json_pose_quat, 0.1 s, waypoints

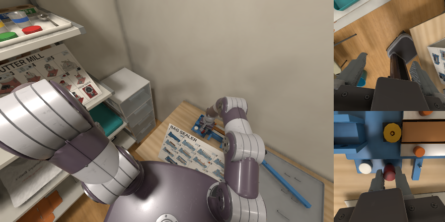R 509 -157 78, 0 0 -100, -28 -96 0, 26. L 172 412 391, 0 1 -100, 48 -88 0, 94. Base. Camera 14 18 906, 59 13 -80, 22 -97 0
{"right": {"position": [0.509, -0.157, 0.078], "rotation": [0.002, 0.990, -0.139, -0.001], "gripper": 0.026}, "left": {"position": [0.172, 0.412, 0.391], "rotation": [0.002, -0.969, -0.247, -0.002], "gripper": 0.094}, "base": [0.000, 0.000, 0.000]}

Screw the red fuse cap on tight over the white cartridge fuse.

{"right": {"position": [0.510, -0.157, 0.078], "rotation": [0.001, 0.960, -0.279, -0.002], "gripper": 0.000}, "left": {"position": [0.173, 0.412, 0.390], "rotation": [0.004, -0.969, -0.247, -0.003]}}
